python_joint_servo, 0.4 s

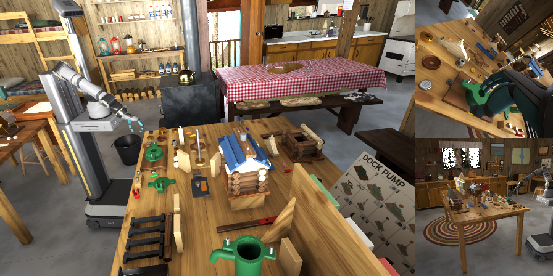R joints 103 40 67 114 -23 20 -31, 423 -259 960, 3 0 -100, 100 -2 3, 40, tips 12 13 105, 18 65 105, 4 65 105. Torso joints 581. Base. Camera 975 -1379 1545, -11 86 -49, 99 10 -6
arm.servo_j([1.797, 0.707, 1.168, 1.992, -0.401, 0.354, -0.539])
arm.gripper.move(0.040)
arm.move_thumb(0.012, 0.013, 0.105)
arm.move_index(0.018, 0.065, 0.105)
arm.move_middle(0.004, 0.065, 0.105)
torso.move(0.581)
base.move(0.000, 0.000, 0.000)

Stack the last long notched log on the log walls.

arm.servo_j([1.798, 0.706, 1.169, 1.993, -0.400, 0.354, -0.539])
arm.gripper.move(0.041)
arm.move_thumb(0.013, 0.012, 0.105)
arm.move_index(0.017, 0.065, 0.105)
arm.move_middle(0.004, 0.066, 0.105)
base.move(0.005, -0.057, 0.156)
